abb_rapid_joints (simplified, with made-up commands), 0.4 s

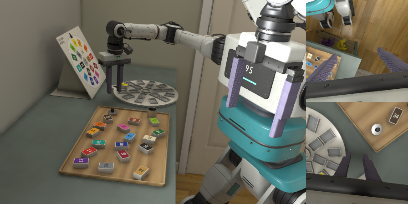R joints 88 81 -81 98 -90 97 -85, 410 -474 70, 0 -1 -100, 98 22 0, 37. L joints 141 52 -99 113 -49 106 -115, 319 222 285, 0 0 -100, 0 100 0, 128. Torso joints 269. Base. Camera 760 633 551, -40 -82 -41, -91 40 8
T_ROB_R: MoveAbsJ [87.9,80.7,-81.4,98.2,-89.7,96.7,-84.9], v10, fine, tool0;
T_ROB_R: g_MoveTo 36.9;
T_ROB_L: MoveAbsJ [140.6,52.2,-99.3,113.5,-48.8,105.5,-115.4], v10, fine, tool0;
T_ROB_L: g_MoveTo 128.0;
Set_torso [268.9];
Set_base [0.0,0.0,0.0];

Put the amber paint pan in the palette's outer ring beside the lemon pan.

T_ROB_R: MoveAbsJ [90.8,66.7,-84.8,95.6,-89.2,96.1,-49.2], v300, fine, tool0;
T_ROB_L: MoveAbsJ [141.0,52.2,-99.8,113.5,-48.7,105.3,-115.6], v10, fine, tool0;
Set_base [-0.1,0.0,0.0];
